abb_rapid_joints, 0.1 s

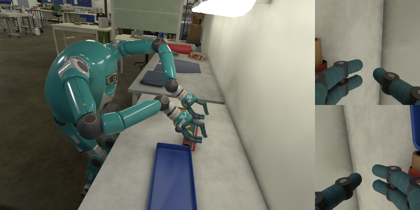R joints 68 64 -39 105 -154 66 62, 690 -276 68, 83 -6 -55, -55 4 -83, 13, tips 0 -16 145, 12 14 147, -12 14 147. L joints 133 21 -118 77 -130 51 111, 707 -69 68, 83 -6 -55, 55 -3 83, 13, tips 0 16 146, 12 -14 147, -12 -14 146. Torso joints 391. Base. Camera 588 -943 554, -14 87 -47, 98 20 8
T_ROB_R: MoveAbsJ [68.1,63.9,-38.7,105.4,-153.8,65.6,61.7], vmax, fine, tool0;
T_ROB_R: g_MoveTo 13.4;
T_ROB_R: Set_thumb [0.0,-16.4,145.5];
T_ROB_R: Set_index [11.5,14.2,146.7];
T_ROB_R: Set_middle [-11.5,14.0,146.7];
T_ROB_L: MoveAbsJ [132.9,21.4,-118.5,76.6,-130.2,51.4,110.7], vmax, fine, tool0;
T_ROB_L: g_MoveTo 13.3;
T_ROB_L: Set_thumb [0.0,16.1,145.8];
T_ROB_L: Set_index [11.5,-14.4,146.6];
T_ROB_L: Set_middle [-11.5,-14.0,146.1];
Set_torso [391.3];
Set_base [0.0,0.0,0.0];

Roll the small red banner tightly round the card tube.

T_ROB_R: MoveAbsJ [70.7,61.2,-39.8,98.4,-153.6,62.5,58.9], vmax, fine, tool0;
T_ROB_R: g_MoveTo 15.4;
T_ROB_R: Set_thumb [0.0,-17.1,145.6];
T_ROB_R: Set_index [11.5,16.5,147.2];
T_ROB_R: Set_middle [-11.5,16.0,147.2];
T_ROB_L: MoveAbsJ [130.6,18.9,-118.9,67.6,-127.7,47.4,105.6], vmax, fine, tool0;
T_ROB_L: g_MoveTo 15.3;
T_ROB_L: Set_thumb [0.0,16.1,145.9];
T_ROB_L: Set_index [11.5,-16.2,147.0];
T_ROB_L: Set_middle [-11.5,-17.0,147.1];
Set_base [-0.1,0.1,0.0];
